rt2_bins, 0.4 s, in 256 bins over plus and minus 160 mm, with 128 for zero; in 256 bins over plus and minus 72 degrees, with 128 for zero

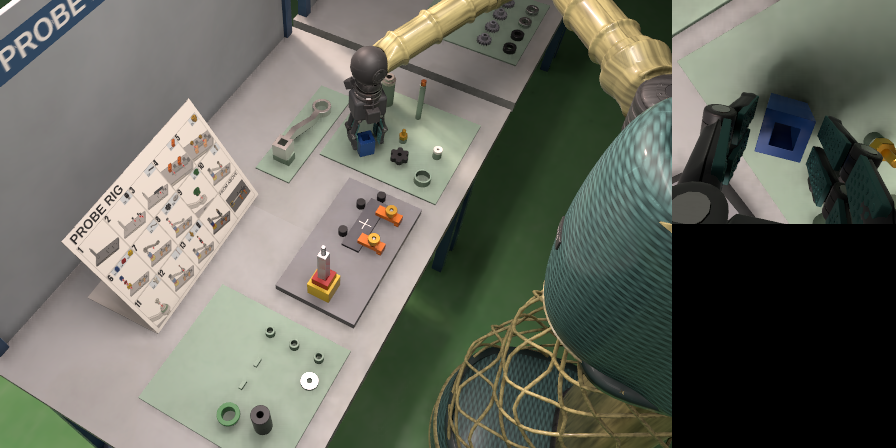R 653 -340 56, -1 1 -100, -82 -58 1, 56. Base. Camera 401 727 1281, 16 -53 -83, -95 -31 1

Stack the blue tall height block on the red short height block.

0 128 128 125 128 128 128 194 128 128 128
